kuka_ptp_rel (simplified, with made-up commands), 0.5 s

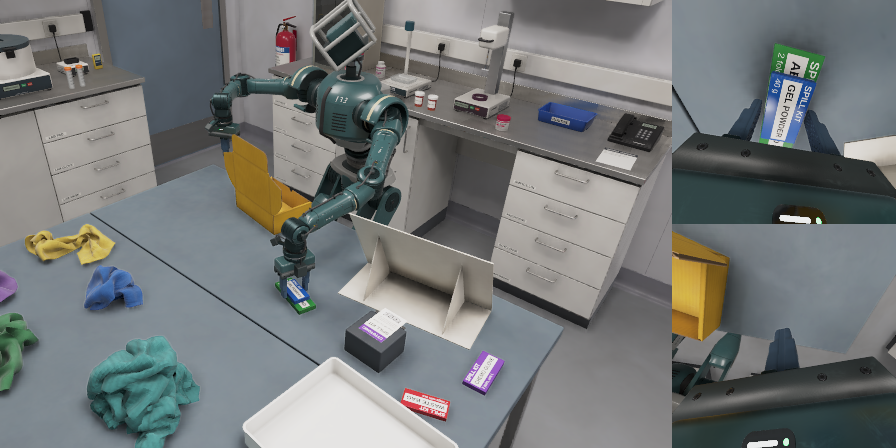R joints 72 65 -70 116 85 -97 13, 399 -291 160, -1 -1 -100, 59 -81 0, 0. L joints 69 38 -71 40 75 -81 -97, 588 421 30, 0 0 -100, -99 13 0, 60. Torso joints 400. Base. Camera 1322 1419 1028, -56 -64 -53, -76 64 4

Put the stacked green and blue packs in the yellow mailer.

R: GRIP(0.1)
L: PTP_REL {A1 -0.75, A2 -0.83, A3 0.13, A4 -1.64, A5 -0.12, A6 1.09, A7 -0.80}
L: GRIP(71.6)
